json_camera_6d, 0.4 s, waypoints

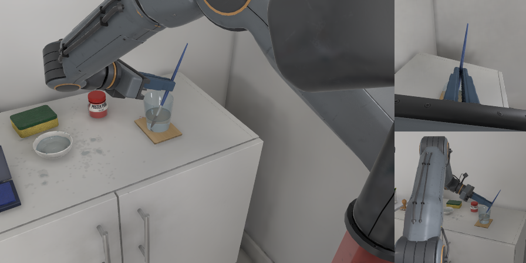R -73 -115 908, 63 2 77, 67 48 -56, 7. Camera 1367, 7 -81 -59
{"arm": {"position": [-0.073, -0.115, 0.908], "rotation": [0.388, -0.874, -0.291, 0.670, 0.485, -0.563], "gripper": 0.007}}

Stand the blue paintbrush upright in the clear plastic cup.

{"arm": {"position": [-0.073, -0.114, 0.907], "rotation": [0.388, -0.874, -0.291, 0.670, 0.485, -0.562], "gripper": 0.034}}
